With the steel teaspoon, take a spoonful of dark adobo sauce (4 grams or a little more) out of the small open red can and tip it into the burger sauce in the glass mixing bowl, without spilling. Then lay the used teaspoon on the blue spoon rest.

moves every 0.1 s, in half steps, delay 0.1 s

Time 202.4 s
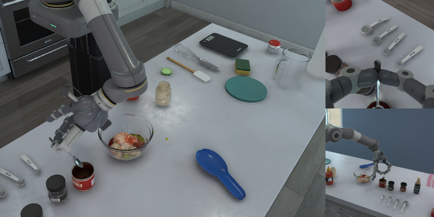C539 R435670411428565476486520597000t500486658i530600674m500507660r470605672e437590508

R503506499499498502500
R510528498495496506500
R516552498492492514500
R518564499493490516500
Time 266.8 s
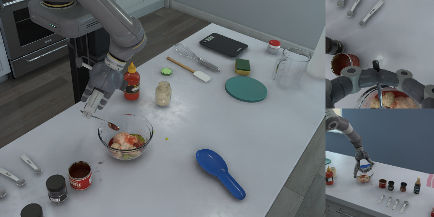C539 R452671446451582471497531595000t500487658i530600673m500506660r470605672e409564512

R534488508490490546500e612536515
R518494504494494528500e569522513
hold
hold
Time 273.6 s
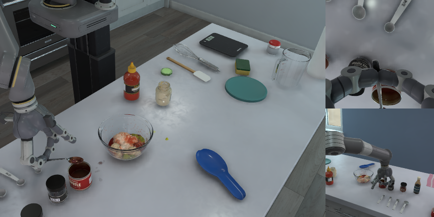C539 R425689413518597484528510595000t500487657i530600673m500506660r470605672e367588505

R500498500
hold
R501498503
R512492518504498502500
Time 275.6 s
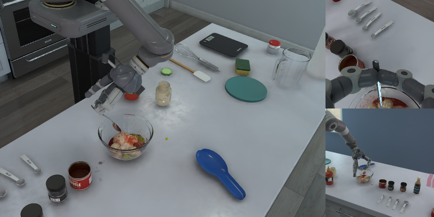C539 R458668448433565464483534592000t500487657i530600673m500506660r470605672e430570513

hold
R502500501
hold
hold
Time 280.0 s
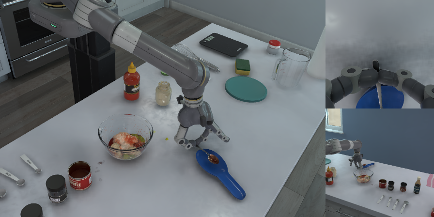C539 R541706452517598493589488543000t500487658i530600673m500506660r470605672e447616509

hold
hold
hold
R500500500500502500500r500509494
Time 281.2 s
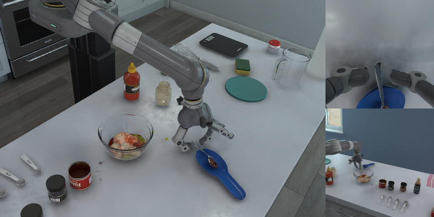C539 R541707452517598492590488542028t500474658i530624658m500524660r470623658e448617509

Ri500502498
hold
hold
R497484503
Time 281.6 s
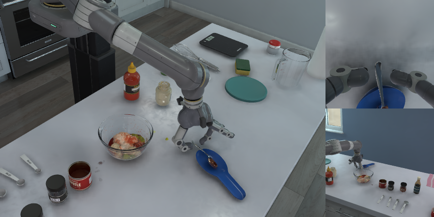C539 R541707452517598492590488542028t500473658i530623658m500525660r470625657e448617509

R494468504
R489450506
R482436512
R473420516
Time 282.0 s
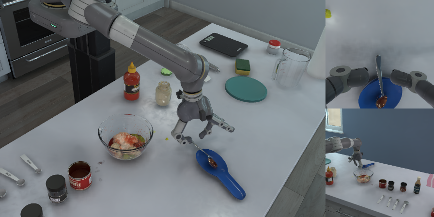C539 R539699453517598492590488542028t500473658i530623659m500525660r470625657e444612507

R467410525
R460410530e442430487
R456416535e439436490
R459434532
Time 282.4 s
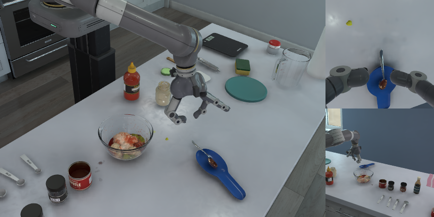C539 R532680459517598492590488542028t500473658i530623659m500525660r470625657e432596504

R465452528
R481474518
hold
hold
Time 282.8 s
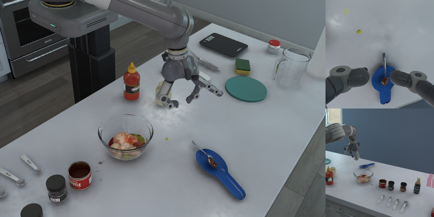C539 R526671464518598492590487543028t500473658i530623659m500525660r470625657e423586504

hold
hold
hold
hold
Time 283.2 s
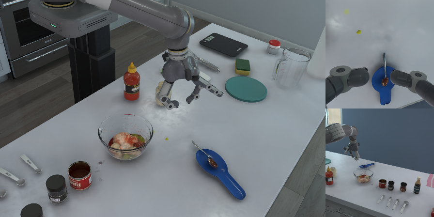C539 R526671464517598492590488542028t500473658i530623659m500525660r470625657e423586504

hold
hold
hold
hold
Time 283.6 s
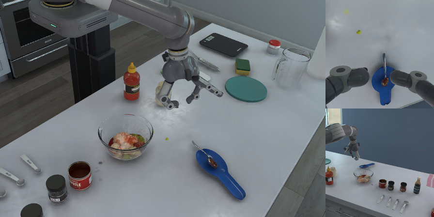C539 R526671464517598492590488542028t500473658i530623659m500525660r470625657e423586504

hold
hold
hold
hold
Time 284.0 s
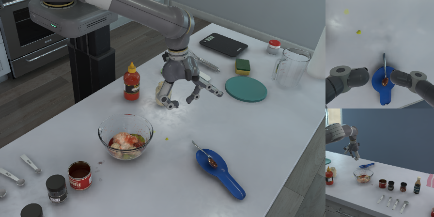C539 R526671464517598492590488542028t500473658i530623659m500525660r470625657e423586504

hold
hold
hold
hold
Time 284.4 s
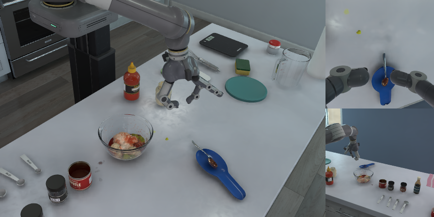C539 R526671464517598492590488542028t500473658i530623659m500525660r470625657e423586504

done
